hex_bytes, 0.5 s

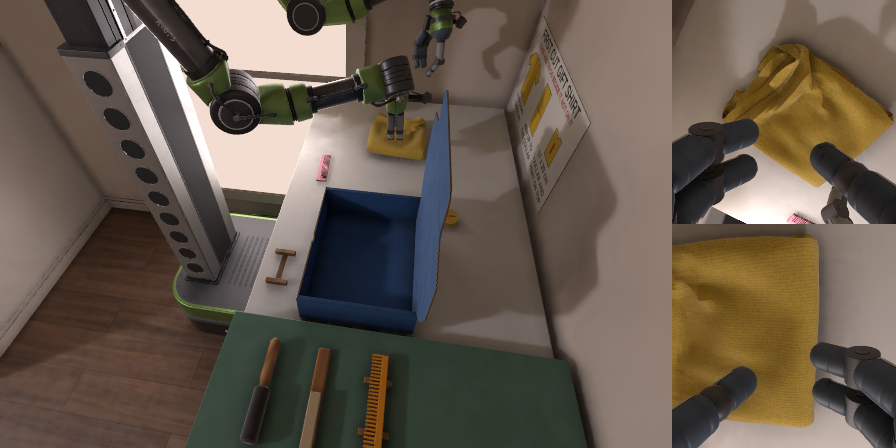R 156 636 880, 11 98 16, -14 18 -97, 31, tips 0 -25 145, 12 23 147, -12 24 146. L 238 528 1014, -14 99 0, 34 5 -94, 30, tips 0 24 146, 12 -23 147, -12 -22 146. Base. Camera 730, -1 76 65, 100 2 0

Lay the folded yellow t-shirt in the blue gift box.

808889A877D77647C9C118008008008008008008008008008007FF800800800800C37800800800800800800800800800800800800
